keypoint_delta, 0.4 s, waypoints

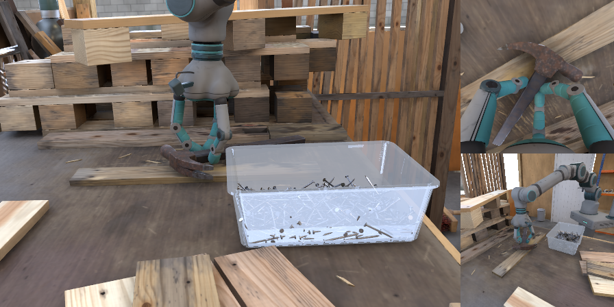R -58 289 879, -6 100 -3, -53 -1 85, 21, tips 0 -31 179, 10 11 173, -10 11 173. Camera 328, -1 32 95, 100 3 0

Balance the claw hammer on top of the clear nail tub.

R509423482489500515506500488t500527486i486487488m513487488
